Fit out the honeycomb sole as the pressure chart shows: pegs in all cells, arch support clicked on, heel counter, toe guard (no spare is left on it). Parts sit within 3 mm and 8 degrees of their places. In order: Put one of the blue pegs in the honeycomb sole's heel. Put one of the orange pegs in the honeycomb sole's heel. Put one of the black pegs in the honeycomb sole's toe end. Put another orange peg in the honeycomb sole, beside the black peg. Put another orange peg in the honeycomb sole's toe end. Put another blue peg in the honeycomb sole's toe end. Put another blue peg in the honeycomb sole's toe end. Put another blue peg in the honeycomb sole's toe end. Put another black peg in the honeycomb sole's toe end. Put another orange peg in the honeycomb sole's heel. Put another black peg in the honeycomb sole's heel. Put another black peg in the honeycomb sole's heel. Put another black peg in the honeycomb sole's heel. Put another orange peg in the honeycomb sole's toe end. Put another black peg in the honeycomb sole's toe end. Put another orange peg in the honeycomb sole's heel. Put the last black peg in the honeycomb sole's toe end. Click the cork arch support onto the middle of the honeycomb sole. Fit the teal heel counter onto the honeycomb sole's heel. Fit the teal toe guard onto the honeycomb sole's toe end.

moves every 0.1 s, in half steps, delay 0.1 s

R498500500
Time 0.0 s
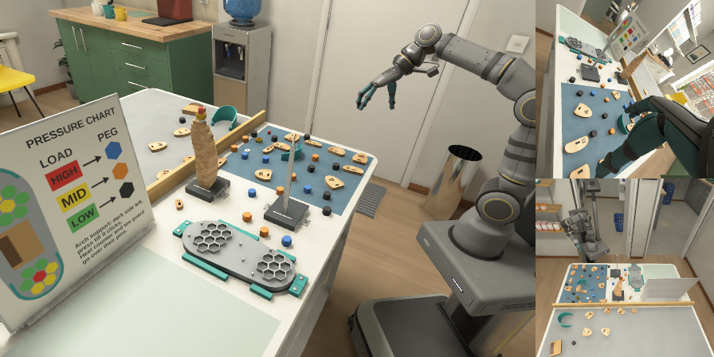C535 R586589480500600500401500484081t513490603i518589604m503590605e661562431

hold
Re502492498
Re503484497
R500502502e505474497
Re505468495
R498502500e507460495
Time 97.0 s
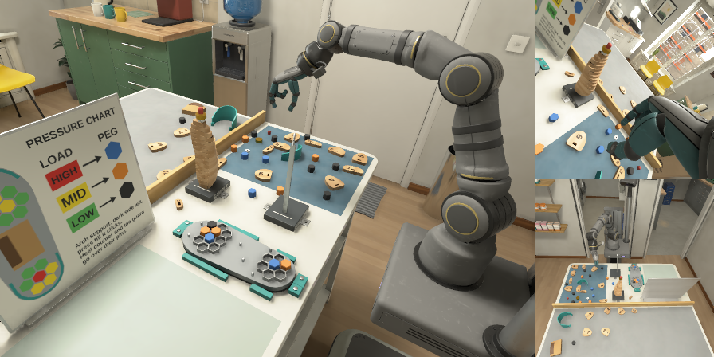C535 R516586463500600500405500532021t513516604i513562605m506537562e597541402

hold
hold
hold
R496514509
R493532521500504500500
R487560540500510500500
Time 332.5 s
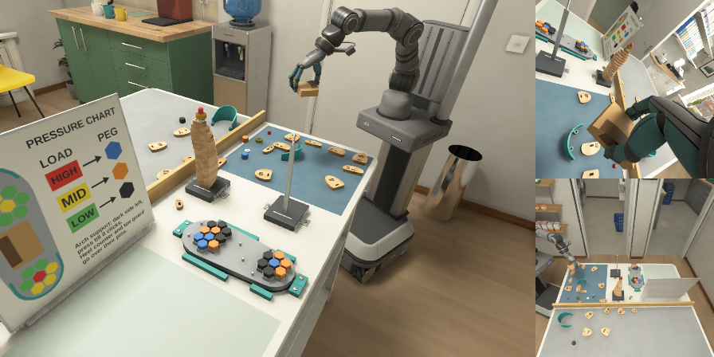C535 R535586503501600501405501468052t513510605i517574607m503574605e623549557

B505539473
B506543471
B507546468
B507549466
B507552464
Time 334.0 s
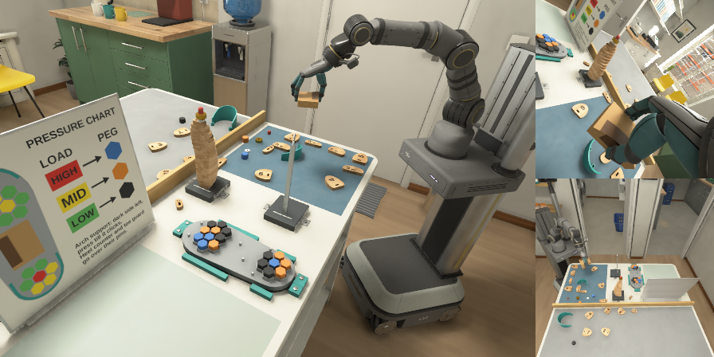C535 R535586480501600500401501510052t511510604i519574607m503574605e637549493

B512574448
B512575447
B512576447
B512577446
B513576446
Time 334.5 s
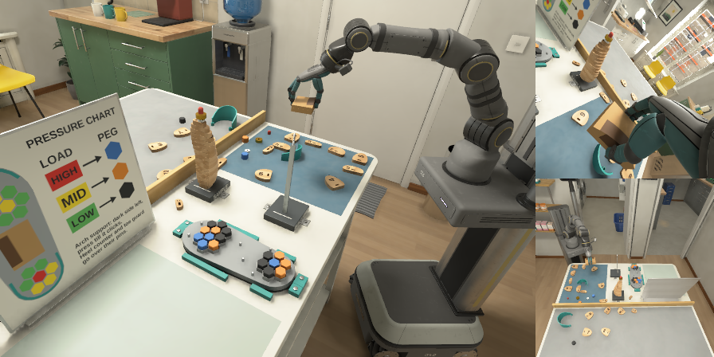C535 R532586470502600500404502529052t512510604i518574607m503574605e635549463

B513576447
Rt504534491 B512576447
B512576447
B512575447
B512574448
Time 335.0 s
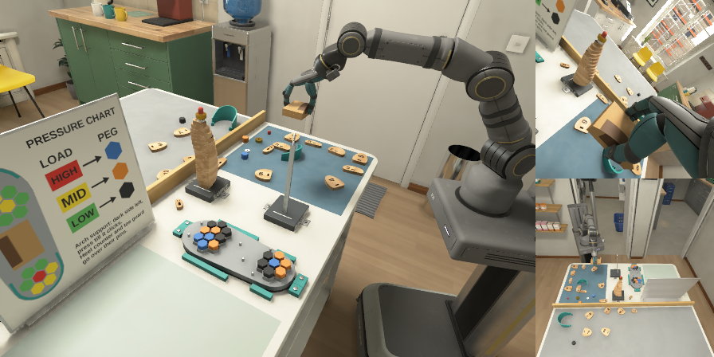C535 R527586461501600500412501548052t513509604i518574607m503574605e626549433

B512572449
B511571450
B511570451
B510568453
B510566454
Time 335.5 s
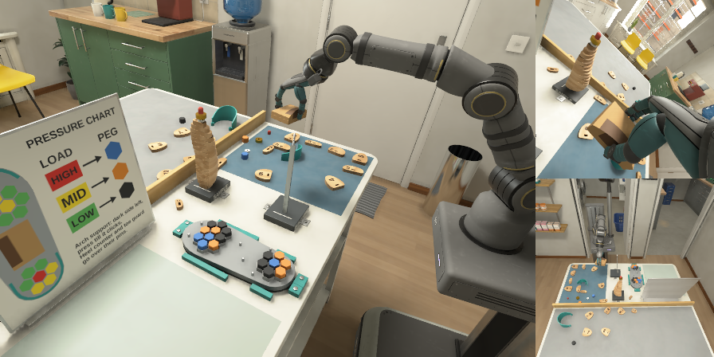C535 R520586453501600499423501563052t514509604i518574607m503574605e612549407

B510563455
B510561457
B509559459
B508556461
B507553463
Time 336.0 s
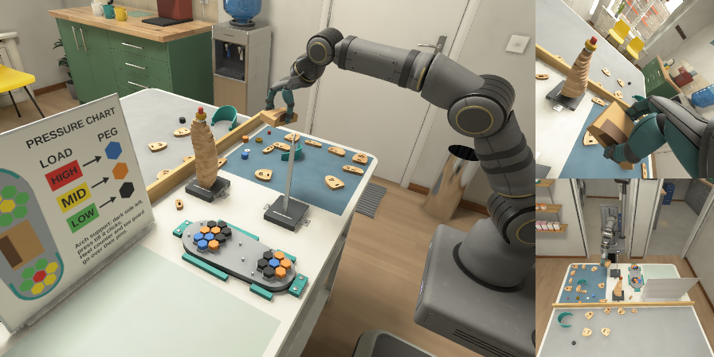C535 R513586448501600499434502575052t514509604i518574607m503574605e597549387

B507550465
B507547467
B506543470
B505539473
B505536475
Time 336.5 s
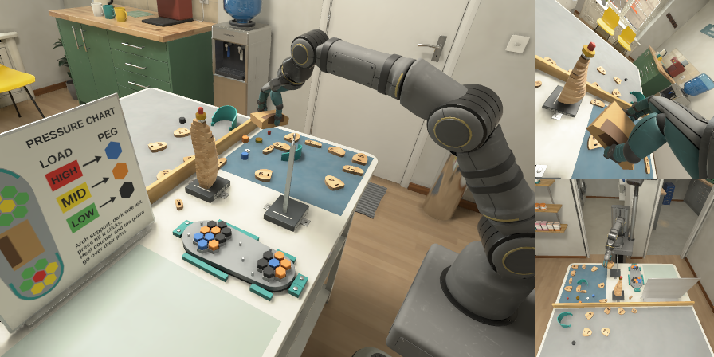C535 R507586444501600499444502583052t514509604i518574607m503574605e582549374

B505533477
Rt501535491 B504529480
B503525483
B502520485
B502516488
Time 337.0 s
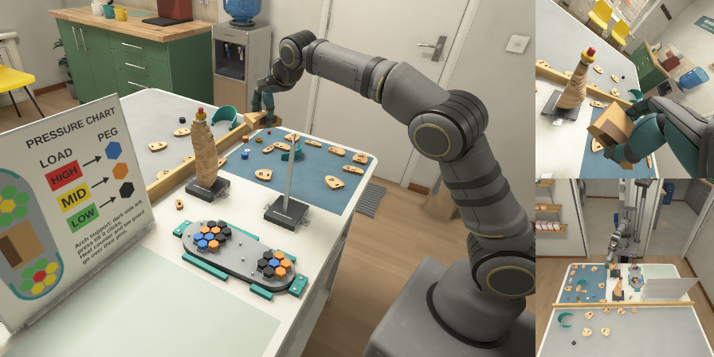C535 R503586442501600499451502587052t514509605i518574607m503574605e572549366

B502513491
B501509494
hold
hold
hold
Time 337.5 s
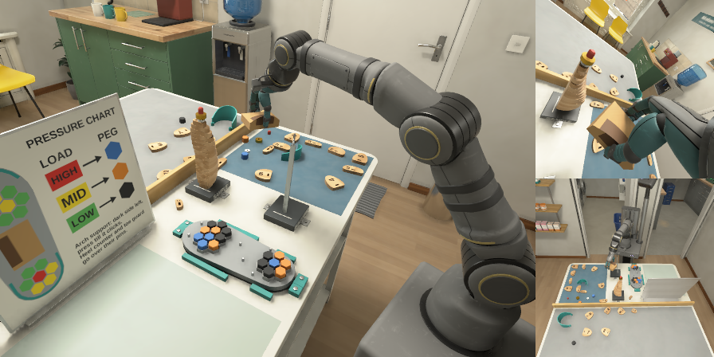C535 R501586441501600499454501589052t513509605i518574607m503574605e569549363

hold
hold
R500502500
R496508491500504500500
R489522477500510500500
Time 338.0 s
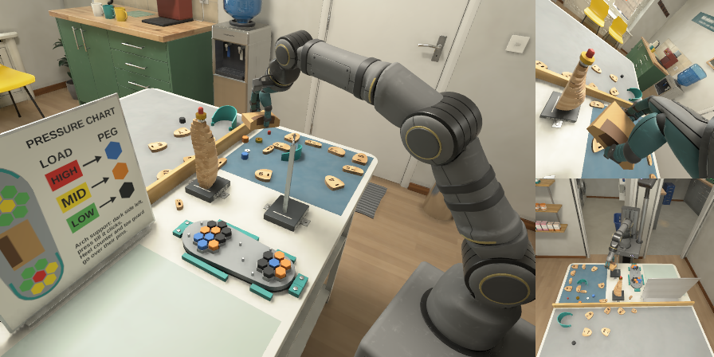C535 R502586442501600499454502589052t513509604i518574607m503574605e569549363

R482540459500516500500e495494474
R476558441500524498500e495492466
R472572424500532498500e492494461
R467584409500538498500e487498458
R468592395500546498500e481504457
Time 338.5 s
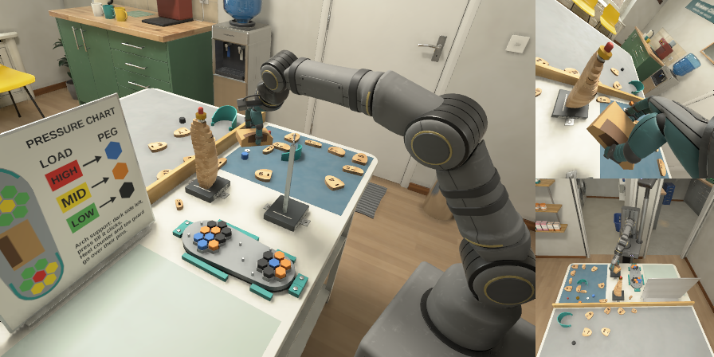C535 R498596432501600499467502594052t513509605i518574607m503574605e568548358

R471598383500552498500e477510458
R477602372501558496500e471516463
R485604364501562496500e466522468
R493602357501566496500e464528476
R501594359501566496500t500534491i499482499m501483497e465530482
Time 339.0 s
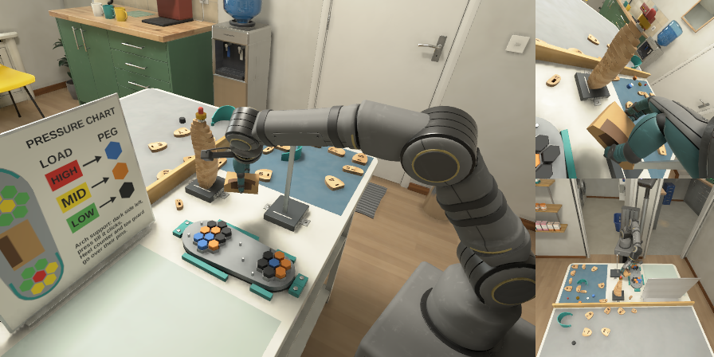C535 R492615408503600498502502600052t513509605i518574607m503574605e563550351

R508584364501564496500e467532491
R513570378501556496500e472528498
R516552399500546498500e477524501
R514534427500532498500e485516503
R510520457
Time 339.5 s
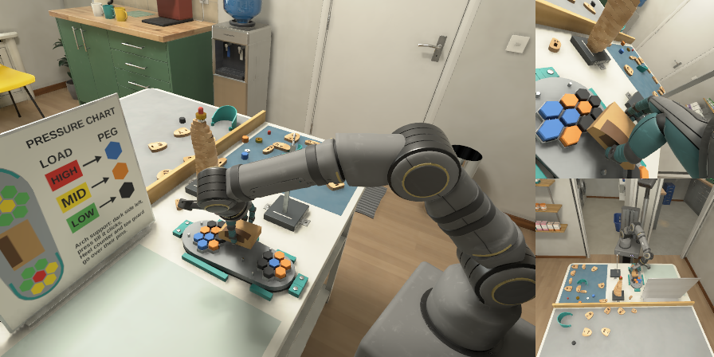C535 R494630383504600497539501592052t512510604i517574607m503574605e557555348

R505508479498510500500
hold
hold
hold
hold
hold
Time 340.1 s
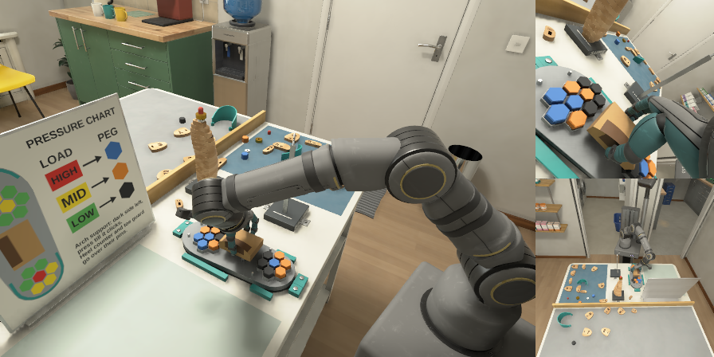C535 R494632379504600497545501589052t512510604i517574607m503574605e556557349

Rt503534491
hold
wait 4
R502506502
R504512501502502500500
R504516501
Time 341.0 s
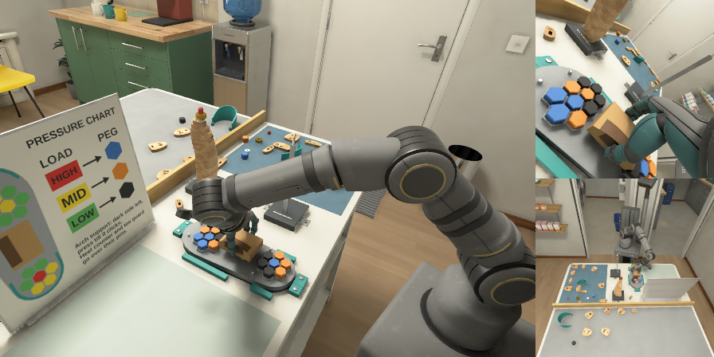C535 R494633379504600497545501589052t513510604i517574607m503574605e556557349

R502514500
R502512502
R502512502
R502512502
R502512502
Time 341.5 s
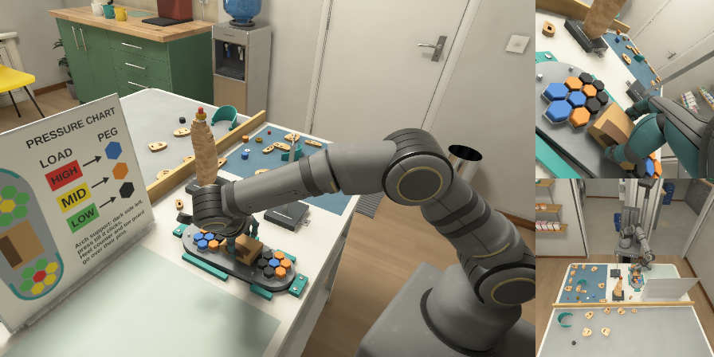C535 R495635379504600497546501589052t513510604i517574607m503574605e555558349

R502510502
R502510502
hold
hold
hold
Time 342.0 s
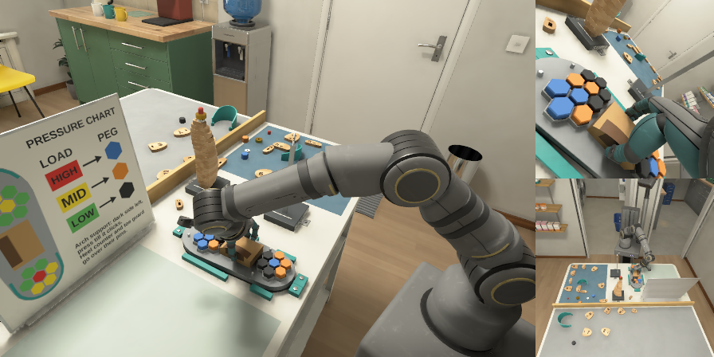C535 R495637379504600497546501589052t513509604i517574607m503574605e555558349

R500500502
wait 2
R500504502
R500510502
R502514502
R502518502
R502522500
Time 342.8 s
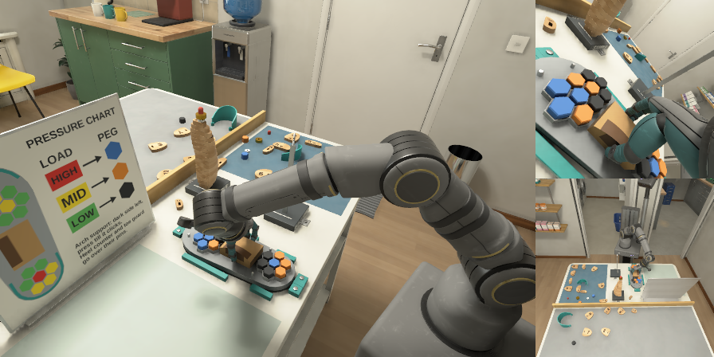C535 R495638379503600498546501589052t512510604i517574607m503574605e555558349

R500528500
Rt503535491m500485498
R500526502
hold
hold
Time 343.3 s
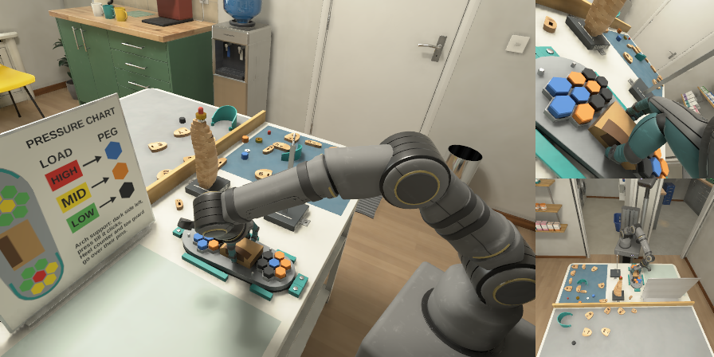C535 R495638379503600498546500589052t512510604i517574606m502574605e554559348

R502512502
R502502502
R502498502
R502496502
R502494502
R502494502
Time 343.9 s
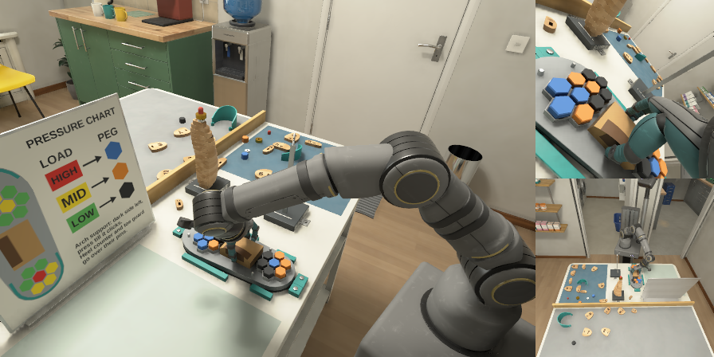C535 R495638379504600498546500589052t512510604i517574607m502574605e555559348

hold
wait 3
R502500500
R502504500t502527494i500486499m501488498
Rt500509499i500495500m500496500
R502504502t500499500i500501500m500501500
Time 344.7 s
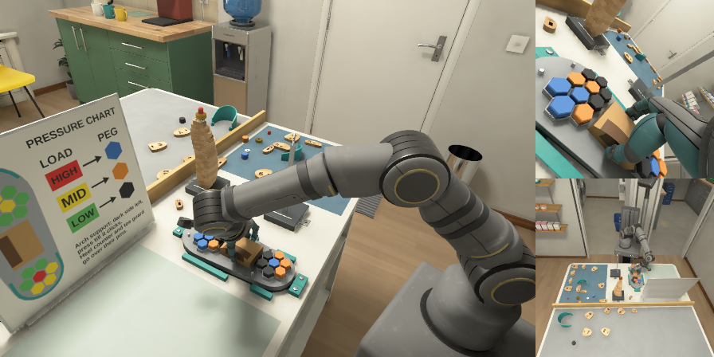C535 R495638379504600497546501589052t513510604i517574606m503574605e555558348

Rt500499500m500501500
Rt500499500i500502501m500502500
Rt500499500i500502501m500502500
Rt500494500i500506500m500506500
Rt500484499i500508498m500510500
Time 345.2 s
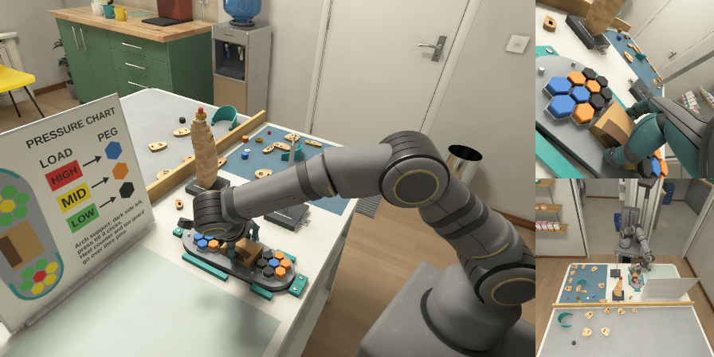C535 R495638379504600497546501589059t513506604i517579607m503577605e555559348

Rt500487499i500509497m500508500
Rt500493500m501503500
Rm501499500
Rt500501501
hold
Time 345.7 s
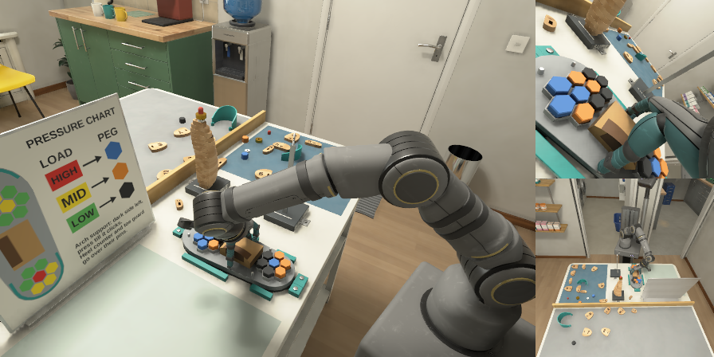C535 R495638379504600497546501589079t512494604i517585606m504585605e555559348

Ri500503499
Ri500501500
Ri501500500
R500494500t500502500m500498500
R500476500t500507500i500494500m500492500
R502450502t500511500i500489500m500489500
R501418513500496500500t500510500i500489500m500489500
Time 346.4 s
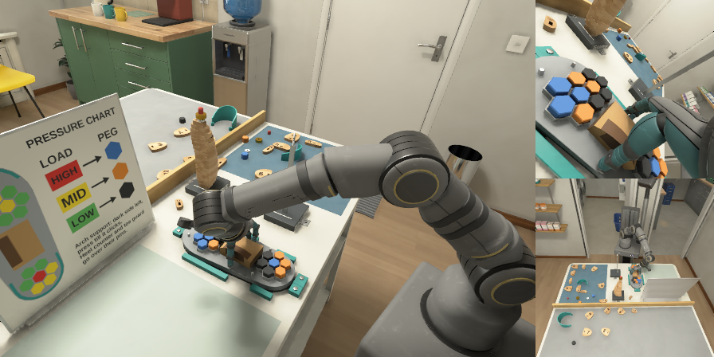C535 R495637379504600497546501589073t513497605i518584606m504582605e555558348

R502394529500492500500t500509500i500490500m500488500
R499390557502482500500t500509500i500490500m500488500
R499402586504472499500t500509500i500490500m500488500
R499426615506464499500t500509500i500489500m500494500
R499448631506460499500t500508500i500494500m500496500
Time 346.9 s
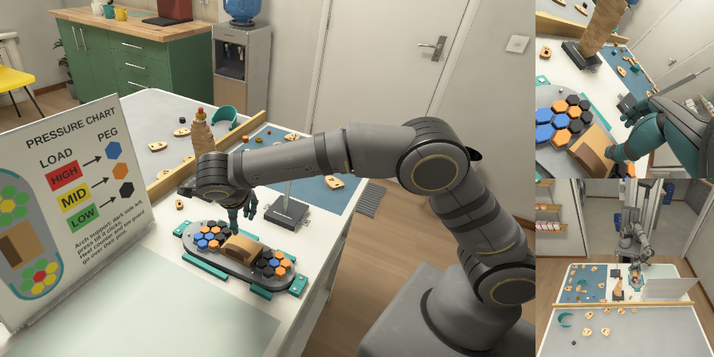C535 R494620386504600498539500592040t513512605i518566606m504563606e560553350

R501462642506458499500t500503500i500495500
R500470646506458501500t500501499i500497499
R502472648506458501500t500502500i500499500
R500474648506458501500t500502500
R501476644506458501500t500502500
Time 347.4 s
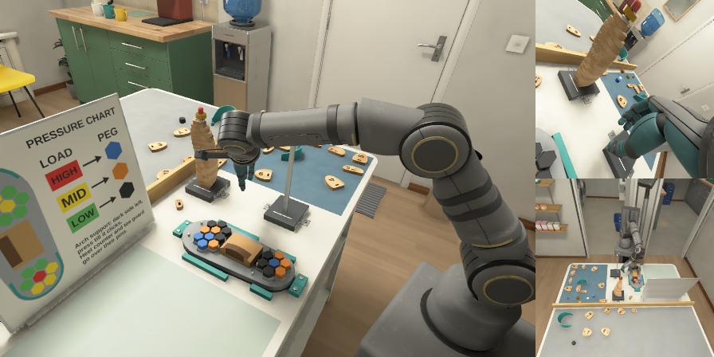C535 R494612412504600503512497599028t513518605i518558605m504559606e564551357

R500476637505462503500
R501478623505470503500
R501482605505480503500
R501486580503488503500
R499492557
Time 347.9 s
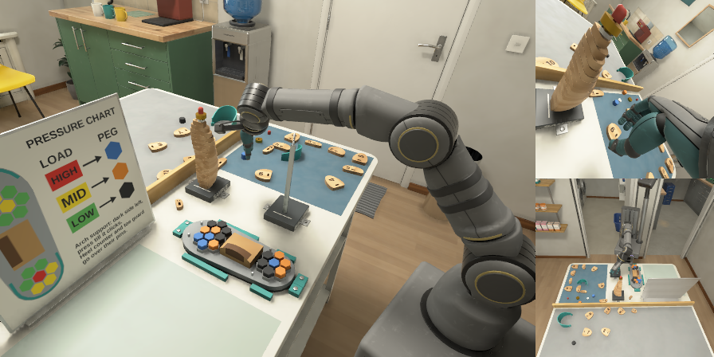C535 R494607438502600507489493599026t513520605i518559606m504559606e565554367

R500494535
hold
hold
hold
hold
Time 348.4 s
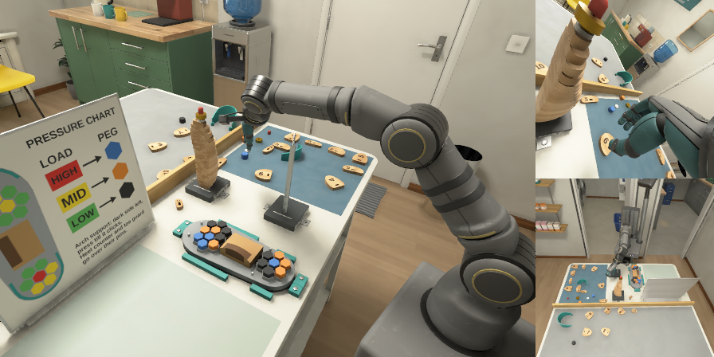C535 R494606445501600508487493599026t513520605i518559606m504559606e564557371

hold
B500498501
B500494503
B501489505
B501484507
R502500502 B501479509
